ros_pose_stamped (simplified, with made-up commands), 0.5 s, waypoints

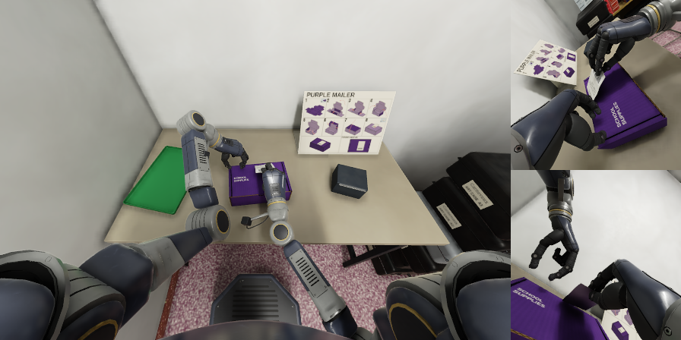R 498 -38 949, 86 9 -50, 50 5 86, 0, tips 15 42 124, 24 52 126, 6 54 125, -10 42 56, -22 41 51. L 545 80 927, 0 0 -100, -19 98 0, 32, tips 15 -24 124, 24 -70 125, 6 -70 126, -10 -40 66, -22 -39 60. Base. Head 0 52. Camera 109 0 1459, 61 0 -79, 0 -100 0
right_pose: {position: {x: 0.4981, y: -0.0378, z: 0.9486}, orientation: {x: 0.579, y: 0.645, z: 0.370, w: 0.334}}
right_gripper: {position: 0.0000}
right_thumb: {thumb_x: 0.0149, thumb_y: 0.0422, thumb_z: 0.1244}
right_index: {index_x: 0.0236, index_y: 0.0521, index_z: 0.1259}
right_middle: {middle_x: 0.0064, middle_y: 0.0543, middle_z: 0.1247}
right_ring: {ring_x: -0.0100, ring_y: 0.0424, ring_z: 0.0563}
right_little: {little_x: -0.0217, little_y: 0.0413, little_z: 0.0514}
left_pose: {position: {x: 0.5445, y: 0.0804, z: 0.9274}, orientation: {x: -0.094, y: 0.996, z: 0.000, w: 0.001}}
left_gripper: {position: 0.0318}
left_thumb: {thumb_x: 0.0149, thumb_y: -0.0236, thumb_z: 0.1245}
left_index: {index_x: 0.0235, index_y: -0.0705, index_z: 0.1254}
left_middle: {middle_x: 0.0064, middle_y: -0.0703, middle_z: 0.1256}
left_ring: {ring_x: -0.0099, ring_y: -0.0403, ring_z: 0.0662}
left_little: {little_x: -0.0216, little_y: -0.0393, little_z: 0.0600}
base: {forward: 0.0000, left: 0.0000, turn_left: 0.000}
head: {pan: 0.000, tilt: 0.907}

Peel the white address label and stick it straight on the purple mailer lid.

right_pose: {position: {x: 0.4833, y: -0.0375, z: 0.9163}, orientation: {x: 0.578, y: 0.646, z: 0.371, w: 0.332}}
right_thumb: {thumb_x: 0.0159, thumb_y: 0.0529, thumb_z: 0.1210}
right_index: {index_x: 0.0218, index_y: 0.0450, index_z: 0.1233}
right_middle: {middle_x: 0.0059, middle_y: 0.0492, middle_z: 0.1220}
right_ring: {ring_x: -0.0102, ring_y: 0.0426, ring_z: 0.0560}
right_little: {little_x: -0.0213, little_y: 0.0413, little_z: 0.0514}
left_pose: {position: {x: 0.5442, y: 0.0801, z: 0.9276}, orientation: {x: -0.094, y: 0.996, z: 0.000, w: 0.002}}
left_thumb: {thumb_x: 0.0150, thumb_y: -0.0233, thumb_z: 0.1245}
left_index: {index_x: 0.0235, index_y: -0.0707, index_z: 0.1254}
left_middle: {middle_x: 0.0064, middle_y: -0.0698, middle_z: 0.1251}
left_ring: {ring_x: -0.0099, ring_y: -0.0410, ring_z: 0.0660}
left_little: {little_x: -0.0214, little_y: -0.0394, little_z: 0.0600}
base: {forward: 0.0001, left: 0.0000, turn_left: 0.000}
head: {pan: 0.001, tilt: 0.907}
